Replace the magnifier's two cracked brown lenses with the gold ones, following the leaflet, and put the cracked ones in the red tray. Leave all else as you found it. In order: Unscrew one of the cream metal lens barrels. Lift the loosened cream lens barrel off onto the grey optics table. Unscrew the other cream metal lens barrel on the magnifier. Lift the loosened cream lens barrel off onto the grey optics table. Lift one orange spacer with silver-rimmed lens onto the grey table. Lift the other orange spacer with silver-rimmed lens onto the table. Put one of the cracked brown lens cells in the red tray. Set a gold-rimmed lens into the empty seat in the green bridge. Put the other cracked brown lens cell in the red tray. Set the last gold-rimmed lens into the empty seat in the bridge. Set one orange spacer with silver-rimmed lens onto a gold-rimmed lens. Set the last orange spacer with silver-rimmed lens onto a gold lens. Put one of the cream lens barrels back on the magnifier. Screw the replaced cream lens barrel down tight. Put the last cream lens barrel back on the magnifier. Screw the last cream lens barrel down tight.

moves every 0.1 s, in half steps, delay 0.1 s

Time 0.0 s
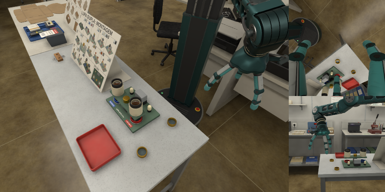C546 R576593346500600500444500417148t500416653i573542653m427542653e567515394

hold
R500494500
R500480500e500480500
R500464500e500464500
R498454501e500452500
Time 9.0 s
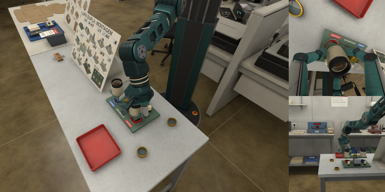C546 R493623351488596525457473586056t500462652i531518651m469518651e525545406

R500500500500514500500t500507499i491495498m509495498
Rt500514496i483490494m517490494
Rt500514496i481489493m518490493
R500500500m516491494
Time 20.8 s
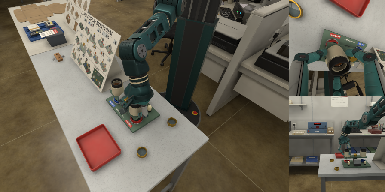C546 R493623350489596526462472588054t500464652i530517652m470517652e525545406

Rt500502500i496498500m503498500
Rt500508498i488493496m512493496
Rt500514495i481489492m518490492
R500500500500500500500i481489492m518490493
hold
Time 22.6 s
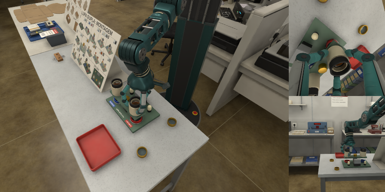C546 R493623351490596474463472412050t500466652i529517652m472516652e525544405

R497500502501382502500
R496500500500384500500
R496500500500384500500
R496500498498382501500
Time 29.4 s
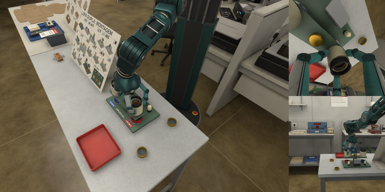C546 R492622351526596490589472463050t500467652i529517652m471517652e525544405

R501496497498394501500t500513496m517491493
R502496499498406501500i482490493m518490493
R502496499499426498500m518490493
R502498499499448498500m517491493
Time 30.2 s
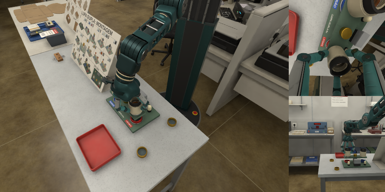C546 R492621350523596514582473550050t500467652i529517652m472516652e527547407

hold
hold
R500490500
R500476500
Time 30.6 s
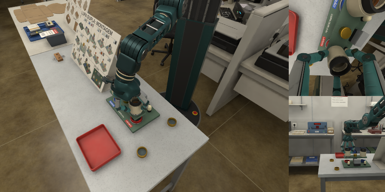C546 R492621351523596514582473550050t500467652i529517652m472516652e527547407

R500454500
R502438499
R506438503502506499500
R512450509502512499500
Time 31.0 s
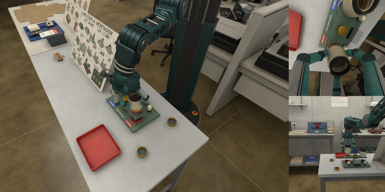C546 R493610350523596513583473549050t500467652i529517652m472516652e528549408

R522472517500524500500
R533494525500536500500
R543514533502548499500
R549522536502554499500
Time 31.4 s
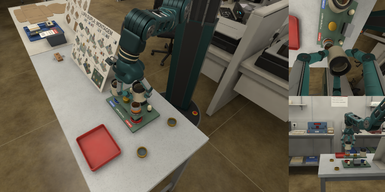C546 R498606355526596508591473530050t500467652i529517652m472516652e533556414

R552526537501556502500
R552526537501558502500
R553530538502560499500
R553538538502558499500
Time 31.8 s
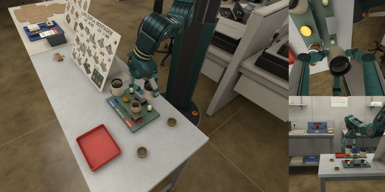C546 R509611362526597496596474489050t500467652i529517652m472516652e541565422

R551554535502554499500
R547570533500550500500
R535582524500538500500
R523584515502524499500
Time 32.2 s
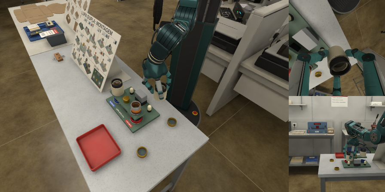C546 R520624370522597487584474453050t500467652i529517652m472516652e547570431

R510572506502512499500t500512496i483490493m516492494
R504554502
R500534500
R500518500t500509497i488493495m512494496
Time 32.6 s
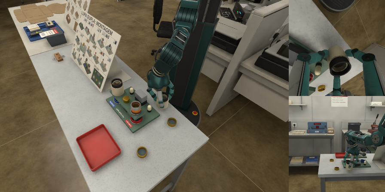C546 R522639371522597486580474446050t500467652i529517652m472516652e547570431

R500508500t500503499i496497499m504498499
Rt500499500i501500500m499500500
Rt500499500
Rt500498500i501501500m499501500
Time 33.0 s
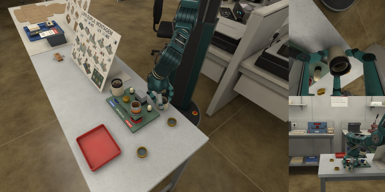C546 R522641371521597486580474446054t500465652i531518652m470517652e547570431

Ri501501500m499501500
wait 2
R500488500t500498500i502501500m497501500
R500474500t500493500i506503500m493504500
R500454500t500493500
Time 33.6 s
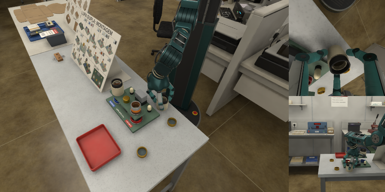C546 R522638371521597486580474446061t500461652i534519652m467519652e547570431

R498436501
R495422499500502500500t500497500i502501500
R488418495
R464428486500504500500
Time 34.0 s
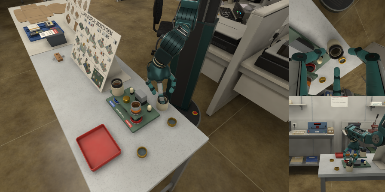C546 R521622371521597485580474445071t500456652i537522652m462522652e547570430

R436446478502510499500
R415462474502514499500
R406472470500514500500
R400474473500514500500
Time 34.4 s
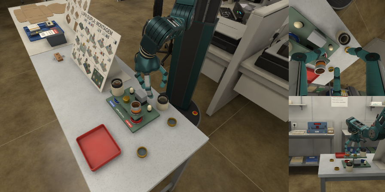C546 R504613365520597484574474438071t500456652i538522652m462522652e537563421

R400470480500516500500
R401466498498520501500
R406462514498522501500
R416462535501522502500
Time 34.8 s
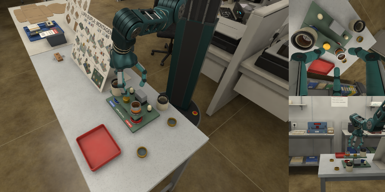C546 R483605364518596481565474429071t500456652i538522652m462522652e523552415

R430464551501520502500
R448476549500518500500
R462488539500514500500
R478502522501508502500
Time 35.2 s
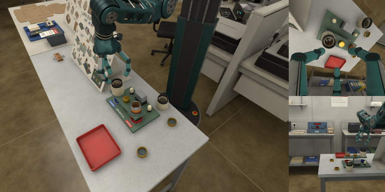C546 R470600373515597479555474421071t500456652i538522652m462522652e516550418

R489512509
R497512502500502500500
R500506500
hold
